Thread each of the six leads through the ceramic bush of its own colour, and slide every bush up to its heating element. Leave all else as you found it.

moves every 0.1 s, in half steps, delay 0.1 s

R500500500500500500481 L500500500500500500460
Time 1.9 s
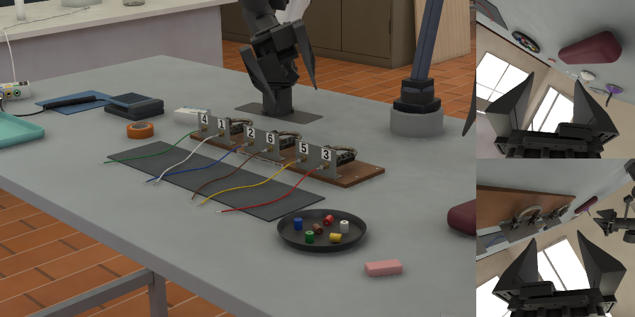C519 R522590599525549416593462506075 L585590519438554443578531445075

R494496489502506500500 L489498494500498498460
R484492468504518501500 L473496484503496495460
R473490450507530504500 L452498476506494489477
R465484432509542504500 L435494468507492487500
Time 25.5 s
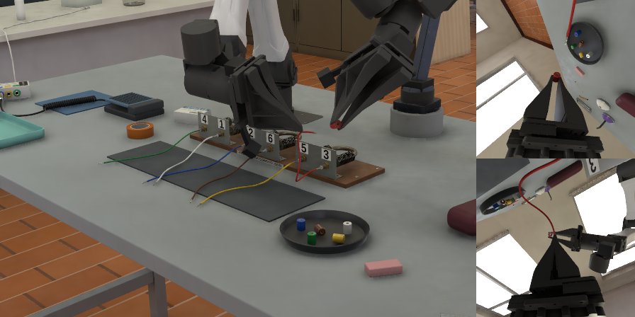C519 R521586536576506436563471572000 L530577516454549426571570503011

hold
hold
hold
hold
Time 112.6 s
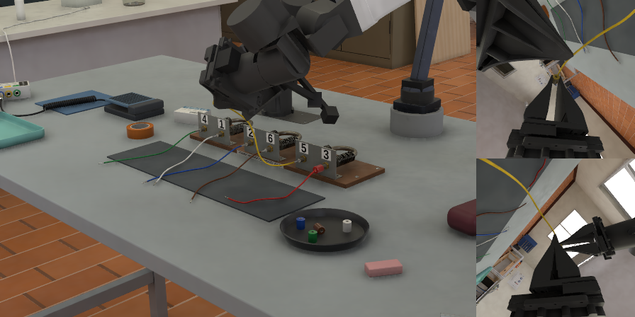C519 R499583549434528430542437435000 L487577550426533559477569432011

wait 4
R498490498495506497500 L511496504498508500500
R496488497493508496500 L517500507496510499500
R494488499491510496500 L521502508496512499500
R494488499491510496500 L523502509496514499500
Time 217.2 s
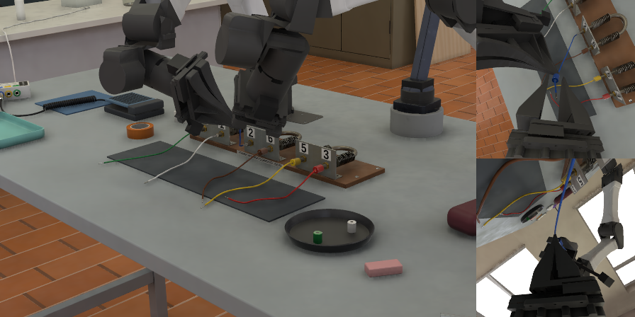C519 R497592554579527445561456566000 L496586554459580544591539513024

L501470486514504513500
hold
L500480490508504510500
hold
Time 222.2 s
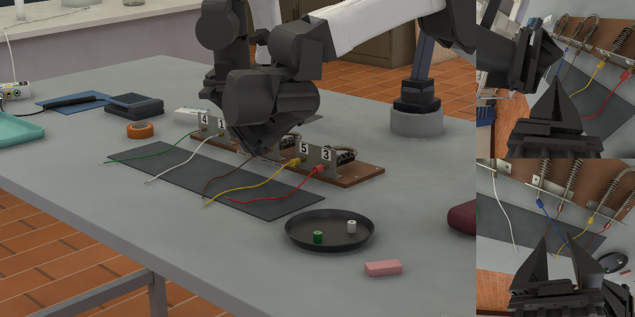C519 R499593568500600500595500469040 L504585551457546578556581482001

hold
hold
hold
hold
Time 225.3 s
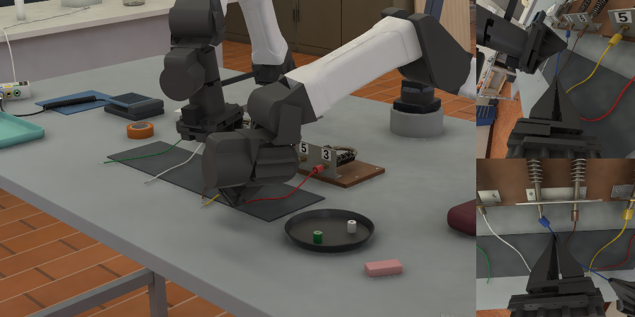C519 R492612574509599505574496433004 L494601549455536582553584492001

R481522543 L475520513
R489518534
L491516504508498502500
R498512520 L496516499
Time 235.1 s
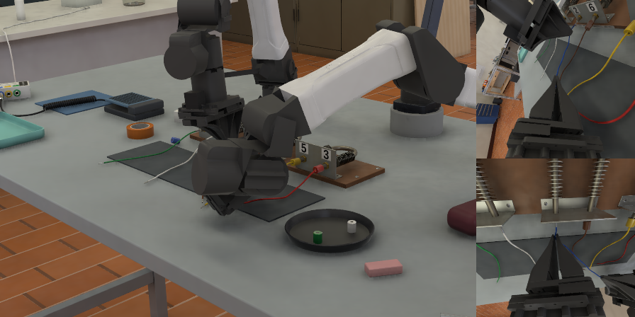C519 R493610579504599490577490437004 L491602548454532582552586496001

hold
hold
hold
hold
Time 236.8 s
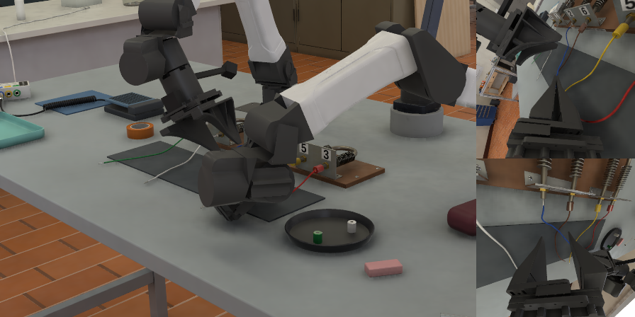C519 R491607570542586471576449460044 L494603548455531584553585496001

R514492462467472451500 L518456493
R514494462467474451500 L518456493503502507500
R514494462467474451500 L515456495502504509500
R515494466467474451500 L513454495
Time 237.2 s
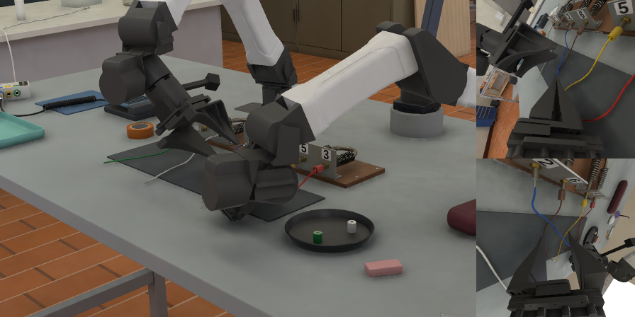C519 R492607564561571465568430478044 L496603548456530585553585497001

R518492469467474451500 L507452493502502511500
R528494471467474451500 L504454491
R540496473467476451500 L502458490
R551500478473478454500 L502460490500500510500
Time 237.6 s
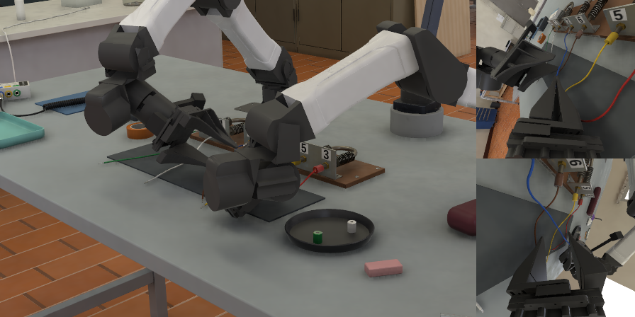C519 R493608558577553464555417497044 L496602548457530585552585497001

R555502480476482458500
R547500487
R536494493488492477500
hold
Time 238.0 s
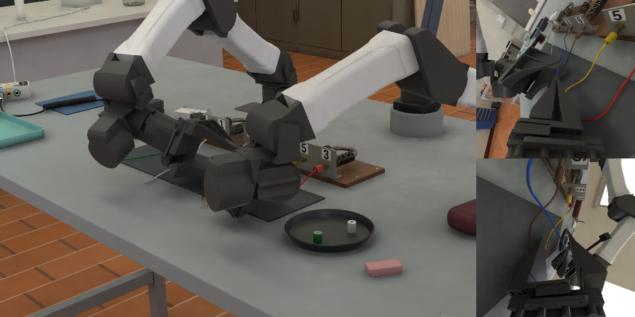C519 R499609556586538466543410509044 L497602548457529585552585496001

hold
R505498495
hold
hold
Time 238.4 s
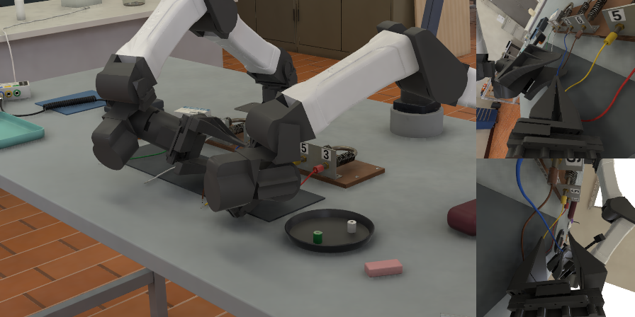C519 R500607556587535466541410512044 L497602548457529585552586496001

hold
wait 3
R505506497503500495460
R505506497503500495460
R504506499503500495469
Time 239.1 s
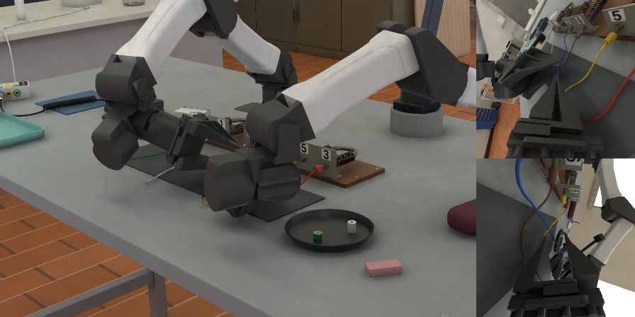C519 R500607556587535466541410512009 L497602548457529585552586496001

R504506499
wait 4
L500468490501500506521
R502506500505500497500 L500476488501500504523
R491502502507502507500 L501494484498500500500
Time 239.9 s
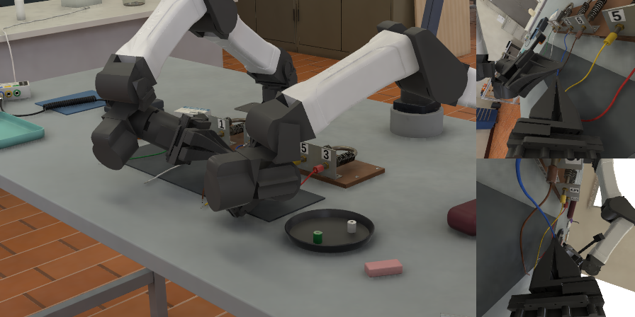C519 R500607555587534465540409512000 L497601548457529586551586496001

R478498506513506519500 L502518480497498495500
R469504514524510531500 L507526477496498491500
R461504521532512541500 L509524473
R456496518534516544500 L514520472496498491500
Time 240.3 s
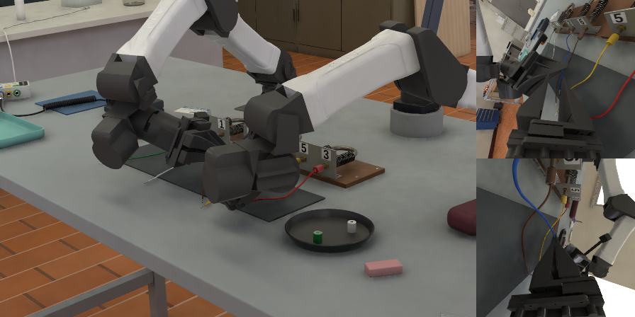C519 R499608557584542467545411503000 L497600546457531585551586494024

R451490512534518546500 L516512473496498491500
R447488508534520546500 L519508475494498491500
R447488508536522546500 L519500477493500493500
R454488513540520543500 L516478481490500498500
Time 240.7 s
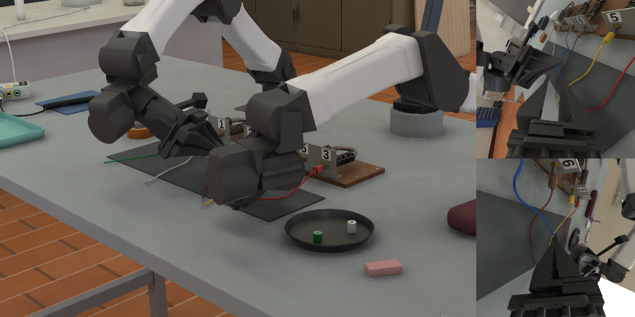C519 R494607559574561470559421486000 L498599544457533584552585493024

R459484520545520542500 L512450482487500504500
R461478521543522541500 L513450486487500504500
R461474523540524543500 L514454491485500501500
R461480521536530542500 L516458493486500497500
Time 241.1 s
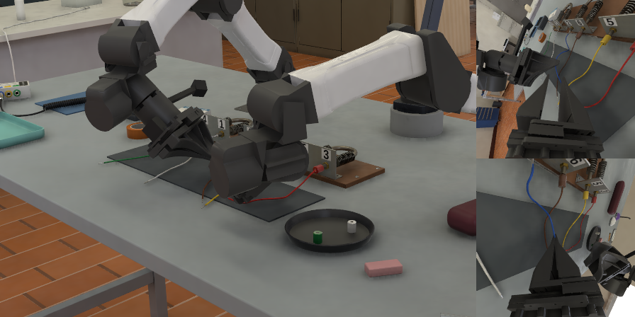C519 R489609561561576478569436466000 L499596543458535583553585491024

R460486516528536544500 L516458499487500495500
R461490512521540545500 L516454503487500495500
R459494510517542546500 L513452509487500495500
R456496505515544546500 L512454511486500497500
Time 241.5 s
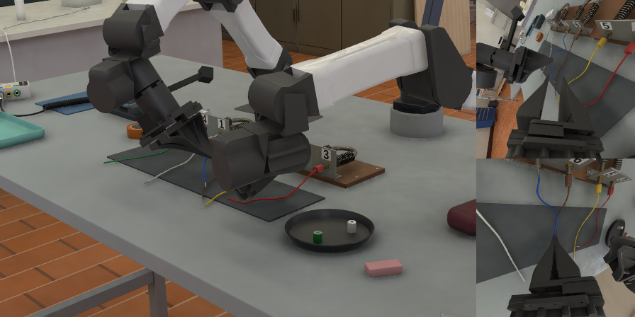C519 R485608565544588482571453447000 L501594543459540582554583487024

R453496499513544547500 L508458510486498497500
R453492499511544547500 L508460510486498497500
R453490501511544547500 L508462510484498499500
R454488503509544547500 L506460511484500499500
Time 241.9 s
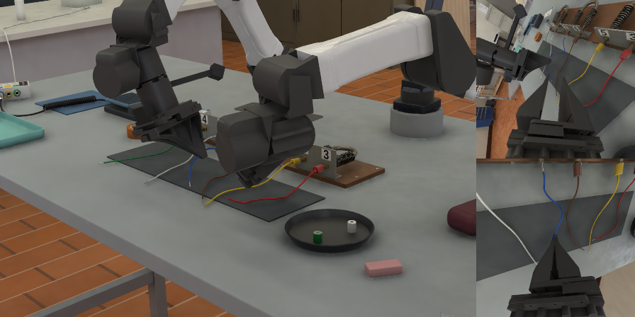C519 R480609567525596484567471431000 L502591543459544580557581485024

R454488505509544547500 L505460513484500501500
R456494507509546547500 L505460515484500499500
R458500506509544547500 L507460516484500499500
R463510503507542544500 L507458516484500499500
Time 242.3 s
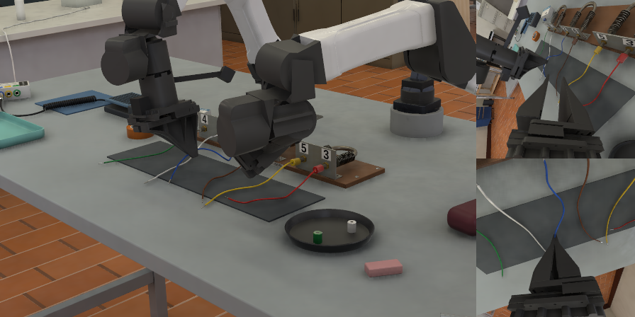C519 R475609569505599488557488418000 L503588545460548578558579481024

R470518498504536540518 L505458515484500501500
R477512493502528531500 L504454513483500503500
L502450511483500505500
L502446511483500505500
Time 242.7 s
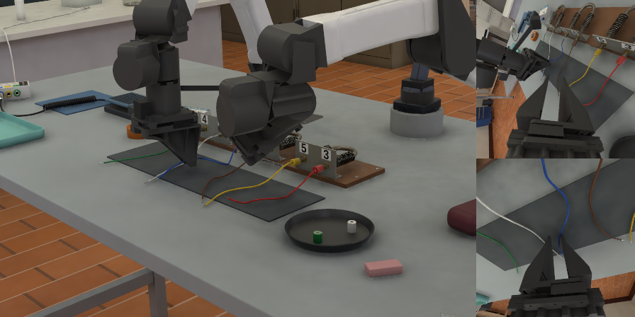C519 R473613570491599495547499412018 L503585546460552576558578476024

R486484489493508513538 L502444511483500505500
R491456494494504509500 L504442511483500505500
R495430497 L505442513
R495424497495502505500
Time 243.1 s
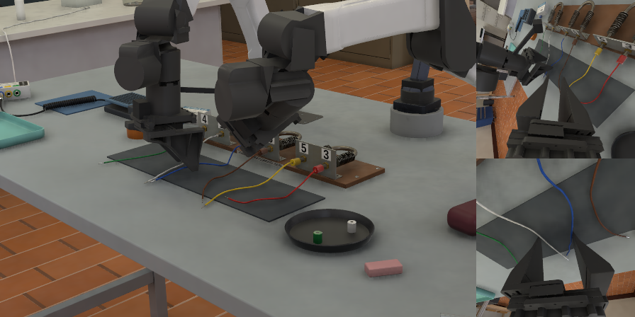C519 R472613570489599495545500410056 L503583546460556573557577472024

R495426497 L506454509491498504500
hold
hold
R501470504499502504500
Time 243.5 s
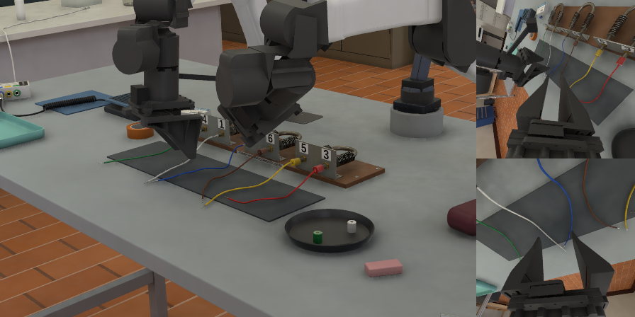C519 R472607569488599493544499410056 L503581546460556572557577471024

R500472502
hold
hold
hold
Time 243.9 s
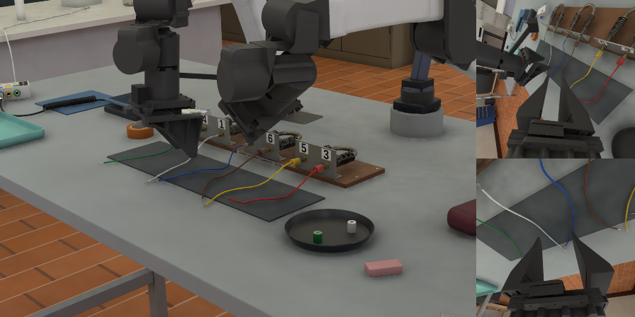C519 R472607570488599494545500410056 L503580546459557572557577471024

hold
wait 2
R496490501500496500500 L513474488485498501500
R496506501503488495500 L522472470476498497500
R492510500505482495500 L538490455463496491500
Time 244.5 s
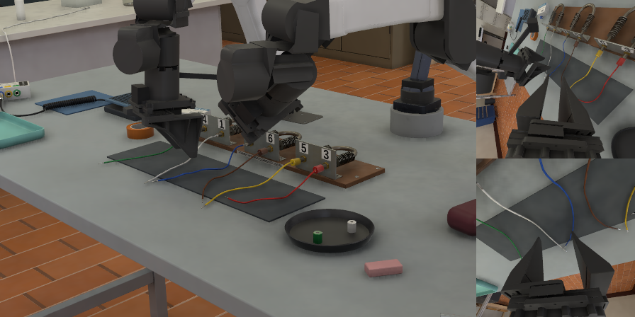C519 R472607570489599494545500410056 L504581546459557571557577471024

R491510496504476493500 L550508443454496487500
R489512496504474493500 L553530427446494485500
R488514498504474493500 L552540415440492486500
R488510498504472493500 L544538405435492491500
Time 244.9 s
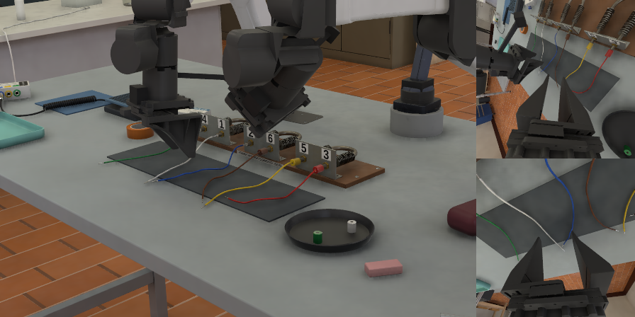C519 R470608569490599493552500415056 L509583540463571560563567460024

R487508495503472495500 L542536402432494492500
R485508495503472495500 L541530400432494492500
R485510495503472495500 L541526398430494492500
R484512497505472495500 L541524396430494492500
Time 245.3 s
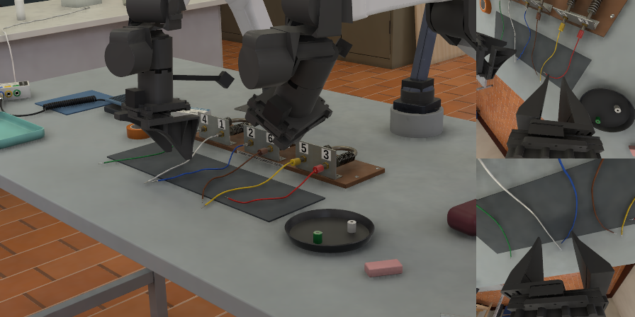C519 R468608568490599492562500421056 L515590530469586539569549447024

R484512499506472493500 L543524397431494490500
R486510499506470493500 L545524397433494490500
R486510499504470493500 L546522395433494490500
R486508499504470493500 L550524394433494490500
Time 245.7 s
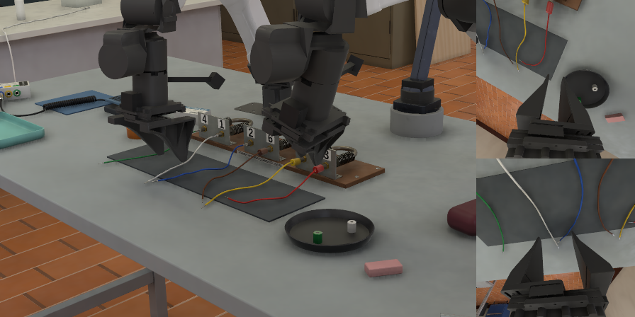C519 R466608566491599491570500429056 L522596520476596515574528439024

R486510499503472495500 L550524392436494491500
R487510502503474495500 L547524391442494494500
R489512502503478495500 L541524396451496498500
R493512503504482493500 L526512413461498502500
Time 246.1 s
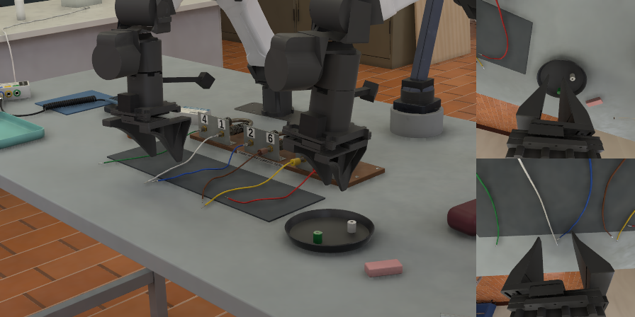C519 R464608566492599490578500438056 L530604509484598492577507436024

hold
L499482457
hold
hold
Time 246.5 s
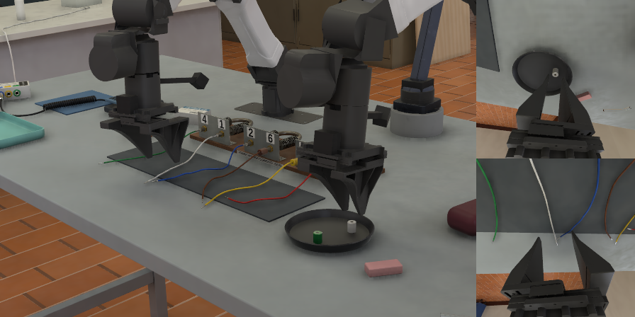C519 R463609566493599490581499442056 L533607502486597482577500436024

hold
hold
hold
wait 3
R493532505504504499464 L500486490493498507500
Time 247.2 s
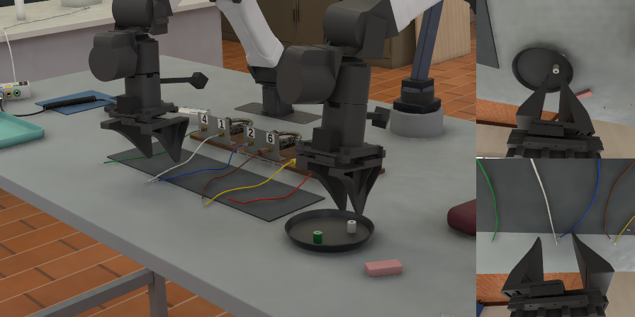C519 R463609566494599490582499442056 L533607501485597481577500436024

R486554507505508503500 L497496493494498507500
R484564509505510503500 L497514495497496505500
R484570511 L495530497499496504500
R484562507 L495540497502496502500
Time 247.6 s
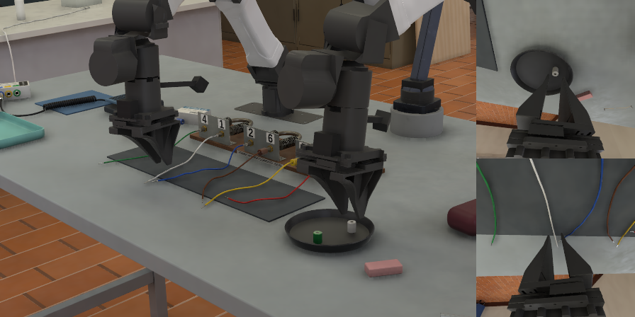C519 R462613567493599491581500441020 L533609502485597482577500436024

R485552501 L498550500502496500500
R488544500 L498550500
R491540502 L500548500
L500542500
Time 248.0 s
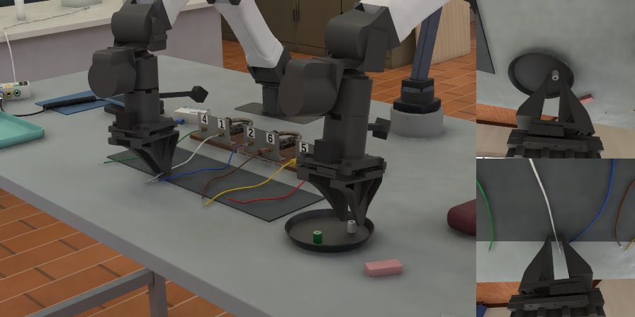C519 R462615567493599491580500440020 L533612502485597482577500436024

L498534500502496498500
hold
hold
R491540504502504502480 L500514500502498498485
L498500500500500500500
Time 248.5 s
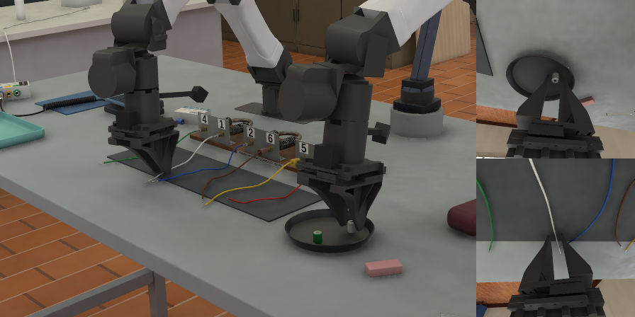C519 R462615567493599491580500440020 L533613502485597481577500437024

R495540503502504500500 L498498500
L498498500500500500497
hold
hold
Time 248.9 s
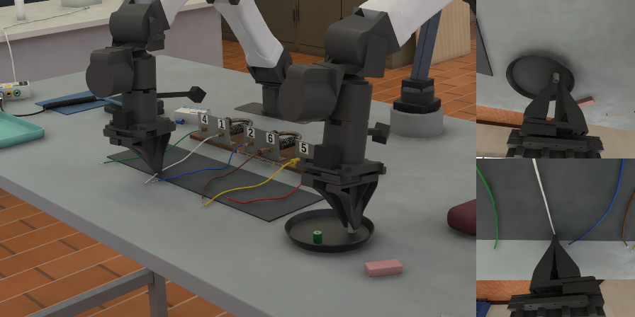C519 R460615567491599492580502440000 L533613502484597481577500436011

hold
hold
hold
hold
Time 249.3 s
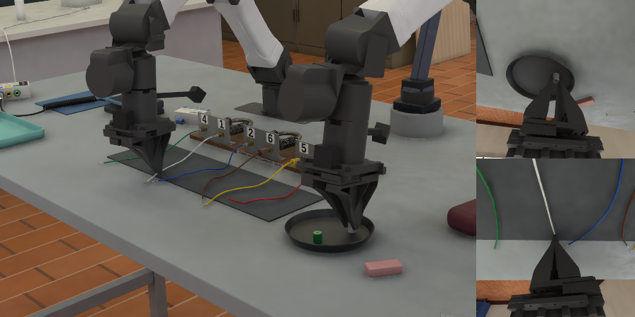C519 R460615567491599492580502440000 L533613502484597481577500436011

R504500499490492498500 L497464504505496503500
R506464499482482498500 L494434511513494507500
R512442500474468499500 L479426533525490505500
R520430502468458496500 L465432554538486506500
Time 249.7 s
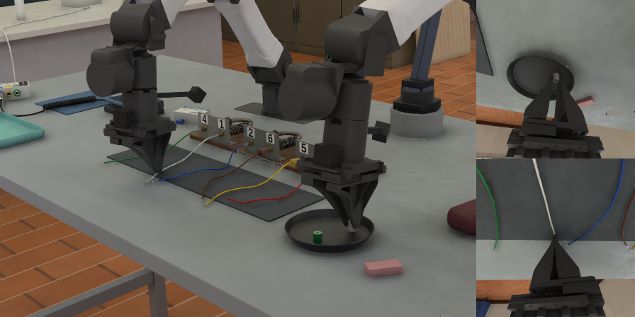C519 R460615568491599490581501442000 L532610502484597483577501437011

R520426500462452498500 L458448577548484504500
R521432496458450498500 L460474596558482497500
R521448496458450498500 L463492611565482493500
R526462495460448496500 L457490620566482495500
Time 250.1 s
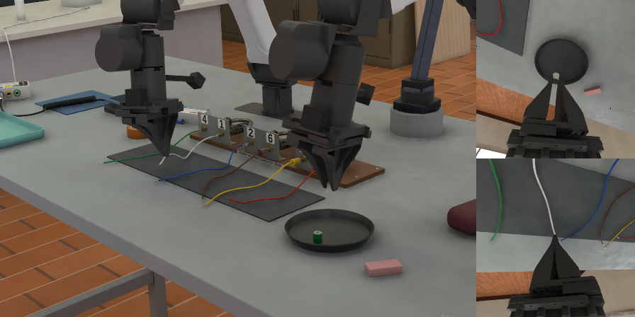C519 R464606570496597476591493458000 L524599507477597495580517443011

R526468493460446498500 L449476622566480499500
R528468491458446498500 L444466617563480501500
R526464491457446500500 L441464610563478502500
R526460491455446499500 L442466607563478502500
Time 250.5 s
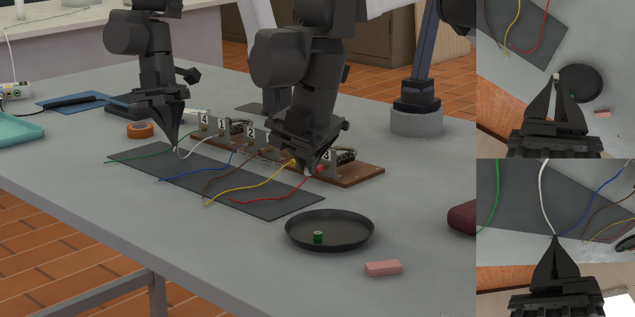C519 R469604572506593464597486480000 L516595521474595518583531454011

R527460489455446499500 L444470605563478501500
R528460491456446497500 L441472602561480500500
R533464497458446496500 L428466596560480506500
R538466504460446494500 L420462592557480511500
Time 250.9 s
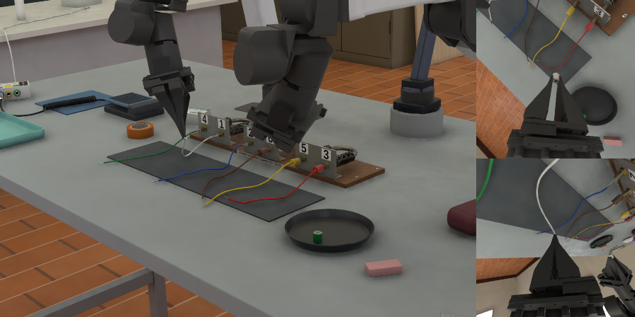C519 R472600572517586452598483505000 L508591533468587537585544470011

R542466513463446492500 L424452595559480512500
R544464515465446493500 L424444595556480513500
R545464517465448493500 L426440595558482516500
R547464520465448491500 L432440596556484515500
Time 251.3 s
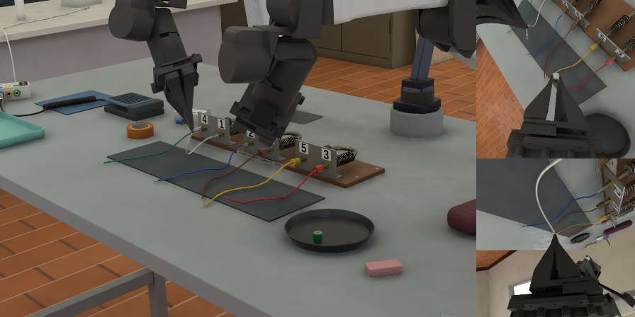C519 R476597573531578445594483529000 L499584545460575553584553489011

R547468520469452492500 L435446591548486516500
R544472517471458492500 L439444581537488518500
R536476515 L449438559
R528480514485480495500
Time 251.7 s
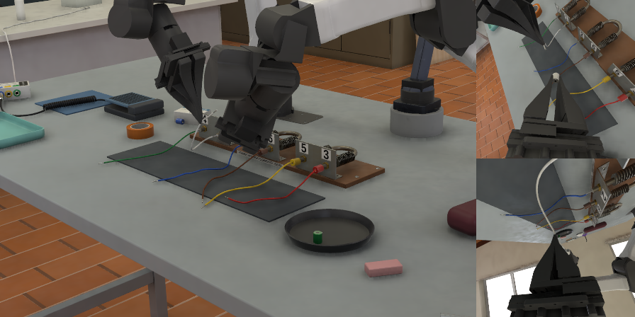C519 R480594574544570443586486549000 L492586557457563565585552506011

L478440518509496518500
L489446506
hold
L499458506
